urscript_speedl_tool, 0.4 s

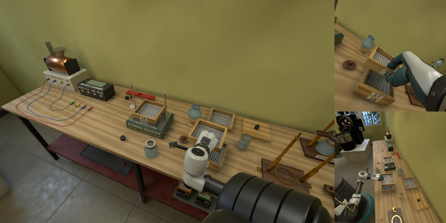R 176 573 441, 24 88 41, 44 -47 76, 9, tips 15 31 124, 24 55 125, 7 55 125, -10 42 56, -22 42 51. Base. Head -42 40. Camera 730, 0 65 76, 100 0 0

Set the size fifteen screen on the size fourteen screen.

speedl(in_tool([0.147, 0.131, -0.126, -0.01, 0.00, -0.02]), a=5)
rq_move(255)
set_thumb([0.000, 0.000, 0.000])
set_index([0.000, 0.000, 0.000])
set_middle([0.000, 0.000, 0.000])
set_ring([0.000, 0.000, 0.000])
set_little([0.000, 0.000, 0.000])
set_base([0.000, 0.000, 0.000])
set_head([0.00, 0.00])
